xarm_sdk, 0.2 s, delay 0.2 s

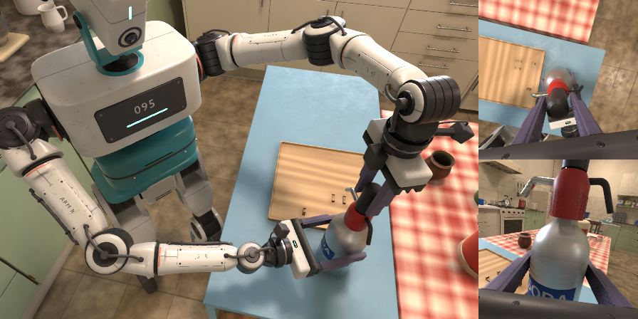R 581 275 949, 37 92 -10, 93 -37 0, 96. L 576 263 1128, 0 0 -100, 89 -46 0, 46. Base. Camera 695 -150 1677, -50 38 -78, 60 80 0
right.set_servo_cartesian([580.9, 275.0, 949.2, 178.4, -84.0, 69.8])
right.set_gripper_position(635)
left.set_servo_cartesian([576.0, 263.4, 1127.7, -179.7, 0.1, 62.6])
left.set_gripper_position(304)
base.move(0.0, 0.0, 0.0)

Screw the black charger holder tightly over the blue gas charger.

right.set_servo_cartesian([581.0, 274.9, 949.2, 179.5, -84.0, 68.8])
right.set_gripper_position(569)
left.set_servo_cartesian([576.1, 264.6, 1127.7, -179.7, 0.1, 64.7])
left.set_gripper_position(0)
base.move(-0.2, 0.0, 0.0)
